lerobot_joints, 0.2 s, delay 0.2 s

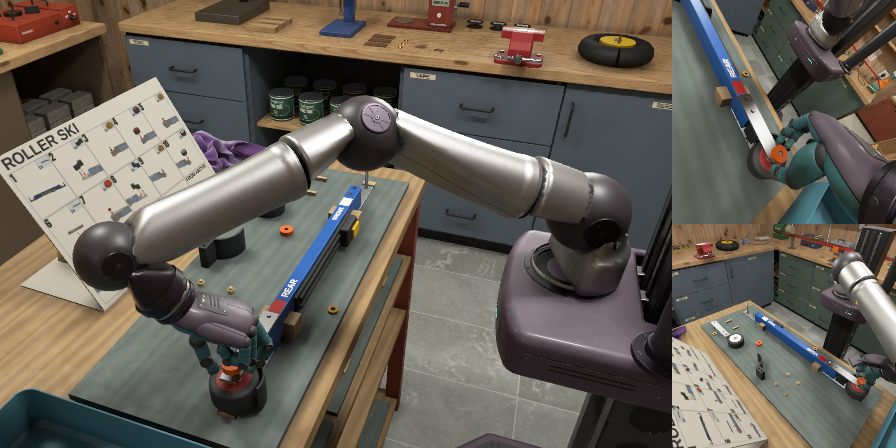R joints -20 69 52 45 -34 115 -157, 486 321 93, 0 1 -100, -84 -55 -1, 33, tips 15 23 124, 24 71 126, 6 71 126, -10 40 66, -21 39 60. Torso joints 680. Base. Camera 176 784 676, 27 -79 -55, -94 -33 1
{"j1.pos": -19.6, "j2.pos": 69.4, "j3.pos": 52.1, "j4.pos": 45.3, "j5.pos": -34.3, "j6.pos": 114.6, "j7.pos": -157.1, "grip.pos": 35, "thumb_x.pos": 14.6, "thumb_y.pos": 22.8, "thumb_z.pos": 124.4, "index_x.pos": 24.0, "index_y.pos": 71.1, "index_z.pos": 125.6, "middle_x.pos": 5.8, "middle_y.pos": 70.8, "middle_z.pos": 125.7, "ring_x.pos": -9.8, "ring_y.pos": 40.3, "ring_z.pos": 65.9, "little_x.pos": -21.1, "little_y.pos": 38.7, "little_z.pos": 59.6, "t1.pos": 680.3, "forward.pos": 0.0, "left.pos": 0.0, "turn_left.pos": 0.0}

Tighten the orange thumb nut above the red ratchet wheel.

{"j1.pos": -20.2, "j2.pos": 69.4, "j3.pos": 51.6, "j4.pos": 45.0, "j5.pos": -35.1, "j6.pos": 115.2, "j7.pos": -158.4, "grip.pos": 34, "thumb_x.pos": 14.6, "thumb_y.pos": 22.8, "thumb_z.pos": 124.4, "index_x.pos": 24.1, "index_y.pos": 71.8, "index_z.pos": 125.6, "middle_x.pos": 5.8, "middle_y.pos": 70.8, "middle_z.pos": 125.8, "ring_x.pos": -9.9, "ring_y.pos": 40.3, "ring_z.pos": 65.9, "little_x.pos": -20.8, "little_y.pos": 38.7, "little_z.pos": 59.7, "t1.pos": 680.3, "forward.pos": 0.0, "left.pos": 0.0, "turn_left.pos": 0.0}
